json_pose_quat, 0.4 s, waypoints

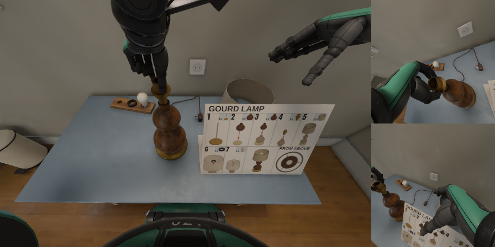R 422 -241 400, -11 57 -82, 99 17 -1, 96, tips 15 -12 123, 21 106 124, 4 106 125, -13 107 122, -28 104 102. L 419 70 354, 0 1 -100, -91 -41 0, 34, tips 15 -22 124, 23 -72 125, 7 -71 126, -10 -40 66, -21 -39 59. Base. Head 0 45. Camera 142 0 549, 60 0 -80, 0 -100 0
{"right": {"position": [0.422, -0.241, 0.400], "rotation": [0.235, -0.616, -0.727, -0.191], "gripper": 0.096, "thumb": [0.015, -0.012, 0.123], "index": [0.021, 0.106, 0.124], "middle": [0.004, 0.106, 0.125], "ring": [-0.013, 0.107, 0.122], "little": [-0.028, 0.104, 0.102]}, "left": {"position": [0.419, 0.070, 0.354], "rotation": [0.002, -0.838, 0.545, 0.003], "gripper": 0.034, "thumb": [0.015, -0.022, 0.124], "index": [0.023, -0.072, 0.125], "middle": [0.007, -0.071, 0.126], "ring": [-0.010, -0.040, 0.066], "little": [-0.021, -0.039, 0.059]}, "base": [0.000, 0.000, 0.000], "head": [0.001, 0.785]}

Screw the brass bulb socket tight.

{"left": {"position": [0.420, 0.069, 0.354], "rotation": [0.000, -0.643, 0.766, 0.001], "gripper": 0.016, "thumb": [0.017, -0.038, 0.120], "index": [0.022, -0.063, 0.123], "middle": [0.006, -0.064, 0.123], "ring": [-0.010, -0.040, 0.063], "little": [-0.020, -0.039, 0.056]}}
